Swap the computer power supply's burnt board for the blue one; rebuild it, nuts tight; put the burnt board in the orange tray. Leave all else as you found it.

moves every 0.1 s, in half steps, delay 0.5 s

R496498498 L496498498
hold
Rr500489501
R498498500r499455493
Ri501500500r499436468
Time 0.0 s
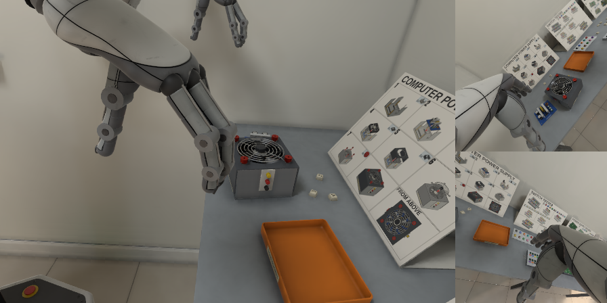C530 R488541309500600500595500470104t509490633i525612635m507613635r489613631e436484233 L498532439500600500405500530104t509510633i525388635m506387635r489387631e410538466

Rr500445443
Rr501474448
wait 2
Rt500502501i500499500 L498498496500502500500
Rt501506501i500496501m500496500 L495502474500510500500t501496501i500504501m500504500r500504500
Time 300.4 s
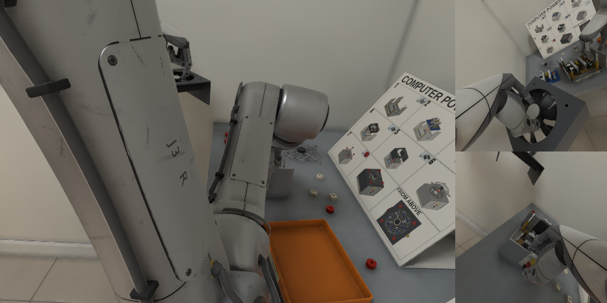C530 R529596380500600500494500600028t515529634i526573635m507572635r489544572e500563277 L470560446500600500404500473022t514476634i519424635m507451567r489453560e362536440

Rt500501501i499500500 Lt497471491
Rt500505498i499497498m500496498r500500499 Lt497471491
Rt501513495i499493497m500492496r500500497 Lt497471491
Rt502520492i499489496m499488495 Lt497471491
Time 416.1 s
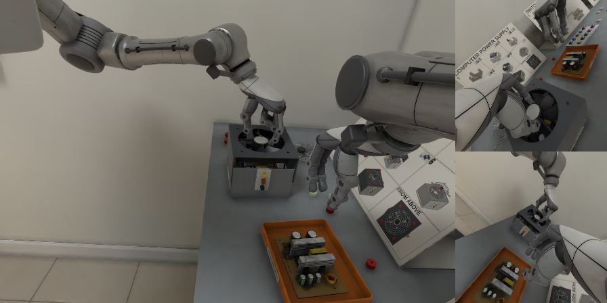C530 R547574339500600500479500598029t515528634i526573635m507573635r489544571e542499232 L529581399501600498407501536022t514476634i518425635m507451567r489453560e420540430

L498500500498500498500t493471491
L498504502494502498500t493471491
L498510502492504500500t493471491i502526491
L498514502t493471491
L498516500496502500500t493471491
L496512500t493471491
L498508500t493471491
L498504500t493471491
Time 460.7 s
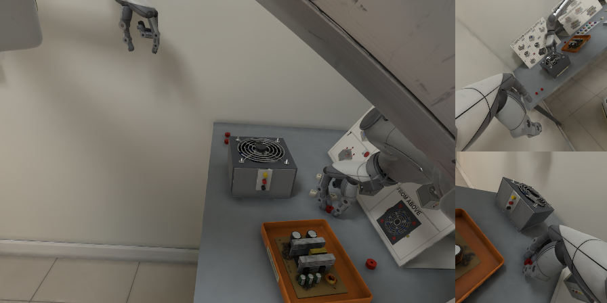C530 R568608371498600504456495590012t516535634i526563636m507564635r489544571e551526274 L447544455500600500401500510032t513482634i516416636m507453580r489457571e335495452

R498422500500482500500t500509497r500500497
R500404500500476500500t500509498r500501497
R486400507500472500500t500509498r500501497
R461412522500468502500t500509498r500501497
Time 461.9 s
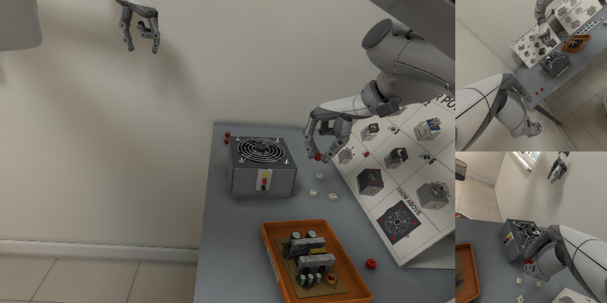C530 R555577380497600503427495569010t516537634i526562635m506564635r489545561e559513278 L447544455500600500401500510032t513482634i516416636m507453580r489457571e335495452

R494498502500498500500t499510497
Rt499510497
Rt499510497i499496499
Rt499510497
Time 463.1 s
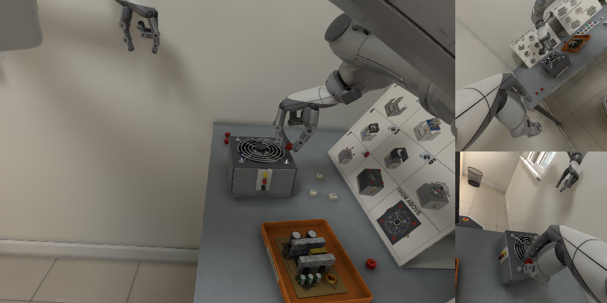C530 R543577387496600503420495560010t516537634i526562635m506564635r489547560e559517287 L447544455500600500401500510032t513482634i516416636m507453580r489457571e335495451

Rt498510497
Rt498510497
Rt498510497
Rt498510497
R500506496t498510497
R500520494t497510497e500504504
R498526494t497510497
R498520496t497510497
R498514498t497510497
R498512498t497510497i499496499
R500508498t497510497
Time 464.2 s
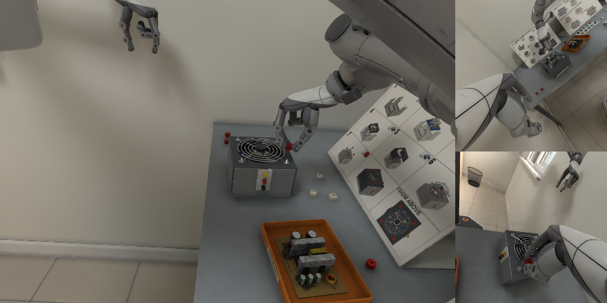C530 R543577387496600503420495560010t516537634i526562635m506564635r489547560e559517287 L447544455500600500401500510032t513482634i516416636m507453580r489457571e335495452

Rt497510497
Rt497509497
R498498498t497509497
Rt497509497
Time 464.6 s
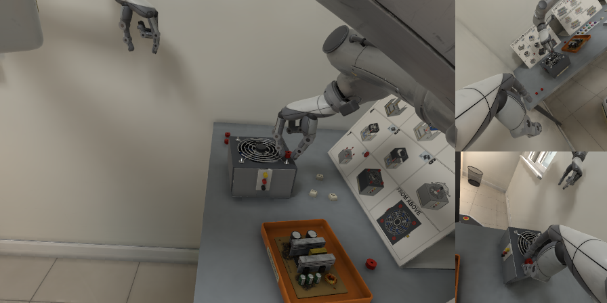C530 R543582387496600502420495560010t516537634i526562635m506564635r489547560e558519287 L447544455500600500401500510032t513482634i516416636m507453580r489457571e335495452

R498500498t497509497
R498502500t496509497
R498504502500508500500t496509497
R498502502500520500500t496509497
R498502498500542500500t496510497
R498500498500572500500t496510497
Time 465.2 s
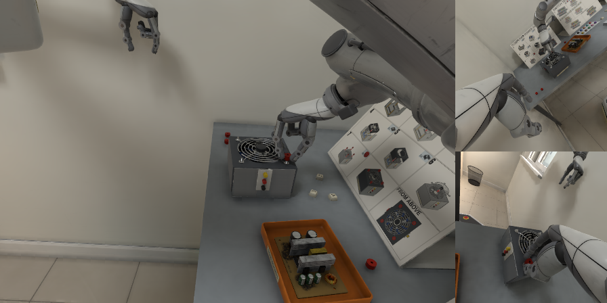C530 R543583387496600503420495560010t516537634i526563635m506564635r489547560e558519287 L447544455500600500401500510032t513482634i516416636m507453580r489457571e335495452

R498500498502592498500t496510497e453552434
R496498498502598498500t496510497e426584443
R496498500502598498500t496510497
R498500500502598498500t496510497
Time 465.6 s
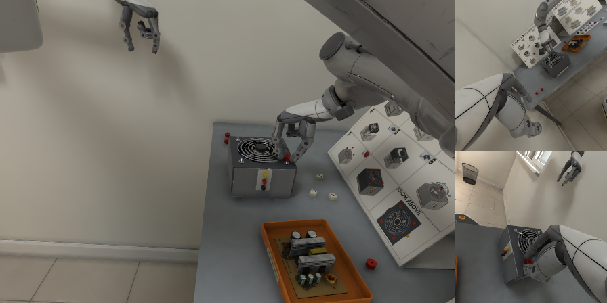C530 R543584387496600502424496565010t516537634i526562635m506563635r489547560e557520286 L447544455500600500401500510032t513482634i516416636m507453580r489457571e335495452

R498500500502600498500t496510497e371616515
R498498500502600498500t496510497
R498498500500600496500t496510497
R498500500498600496500t496510496
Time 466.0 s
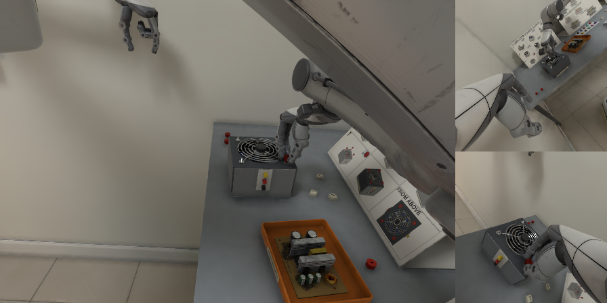C530 R543584387498600503473497596010t516537634i526562635m506563635r489547560e549530275 L447544455500600500401500510032t513482634i516416636m507453580r489457571e334496452

R498500500498600498500t496510496
R498500498498600498500t495510497e408538604
R498500498496592498500t495510497e446516596
R498500498496576498500t495510497e479502581
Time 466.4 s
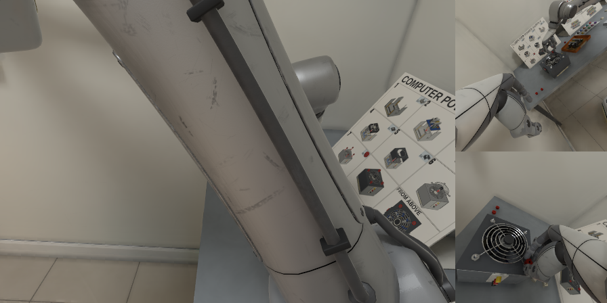C530 R543584387500600504542496591010t516537634i526562635m506563635r489547560e524552276 L447544455500600500401500510032t513482634i516416636m507453580r489457571e335496452

R500500498496552498500t495510497
R500498498498526498500t495510497
Rt495510497
Rt495510497
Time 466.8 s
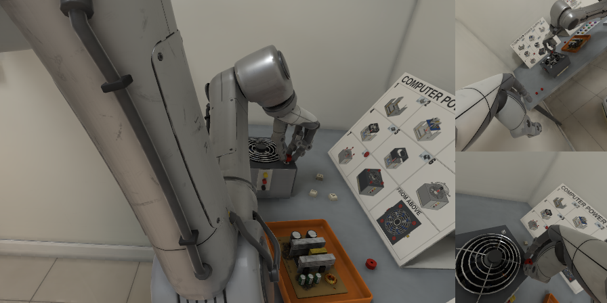C530 R543584387503600503591496541010t516537633i526562635m506563635r489547560e502564293 L447544455500600500401500510032t513482634i516416636m507453580r489457571e335496452

Rt495510497
Rt495510497
Rt495510497
R500500498t495510497
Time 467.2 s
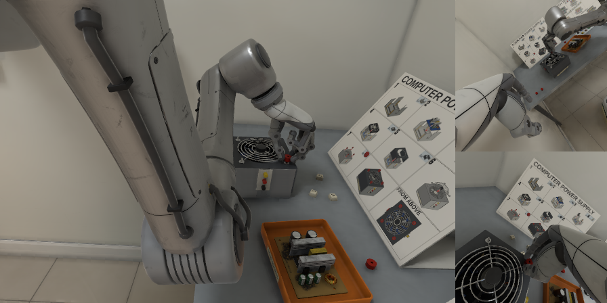C530 R543584387504600501600496503010t516537634i526562635m506563635r489547560e497565305 L447544455500600500401500510032t513482634i516416636m507453580r489457571e335496452

Rt495510497
R502500496t495510497
Rt495510497
Rt495510497
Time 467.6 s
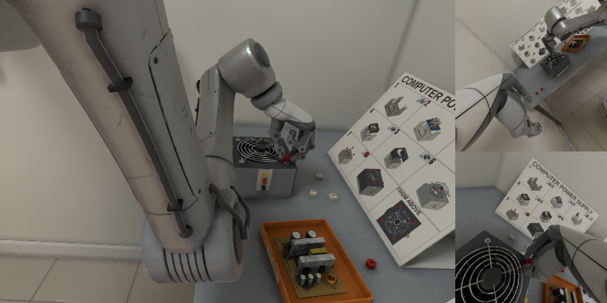C530 R543584387505600500600495503010t516537634i526562635m506563635r489547560e497565305 L447544455500600500401500510032t513482634i516416636m507453580r489457571e335496452

R500498498500498500500t496508498i499497499m500497499
R500494498500484500500t499503500i500499500m500499500
R502492496500466500500t500499500i500501500m500501500
R502494496500432500500e557486426
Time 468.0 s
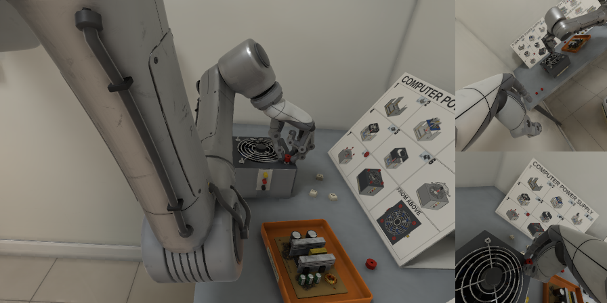C530 R543584387505600500600495503010t516537634i526562635m506563635r489547560e497565305 L447544455500600500401500510032t513482634i516416636m507453580r489457571e335496452

R502496496500402500500i500501500m500501500
R500498494502388502500t500500499i500501500m500501500e605452386
R500498496502384502500t500497500i500503500m500503500
R498498496502384502500t499495500i500504500m500504500
